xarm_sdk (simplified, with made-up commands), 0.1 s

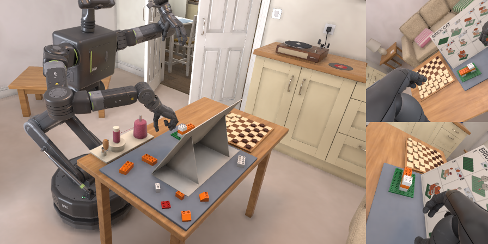R 544 -129 142, -5 5 -100, 65 76 0, 46, tips 15 16 124, 23 77 125, 6 77 125, -10 40 66, -22 39 59. L 379 245 427, 0 0 -100, -99 17 0, 96, tips 15 12 123, 21 -106 124, 4 -106 125, -13 -107 122, -28 -104 102. Base. Camera 1028 -1103 785, -33 81 -49, 91 42 8
right.set_servo_cartesian([544.3, -128.5, 141.6, 179.9, -4.1, 139.7])
right.set_gripper_position(408)
right.move_thumb(15.0, 16.0, 124.3)
right.move_index(23.2, 77.1, 125.0)
right.move_middle(6.4, 77.0, 125.4)
right.move_ring(-9.9, 40.3, 66.2)
right.move_little(-21.6, 38.8, 59.2)
left.set_servo_cartesian([378.9, 244.7, 426.9, -179.8, 0.0, -99.9])
left.set_gripper_position(850)
left.move_thumb(15.1, 12.0, 123.1)
left.move_index(21.1, -105.7, 124.2)
left.move_middle(4.0, -106.2, 125.3)
left.move_ring(-12.5, -106.9, 121.5)
left.move_little(-28.1, -104.4, 102.2)
base.move(0.0, 0.0, 0.0)

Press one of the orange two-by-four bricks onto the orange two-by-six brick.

right.set_servo_cartesian([536.8, -176.8, 125.4, 179.9, -3.0, 150.2])
right.set_gripper_position(409)
right.move_thumb(14.5, 15.9, 124.3)
right.move_middle(6.4, 77.9, 125.4)
right.move_ring(-10.0, 40.0, 65.8)
right.move_little(-21.4, 38.8, 59.3)
left.set_servo_cartesian([379.0, 244.6, 427.1, -179.8, 0.0, -99.9])
base.move(0.0, -0.2, 0.0)
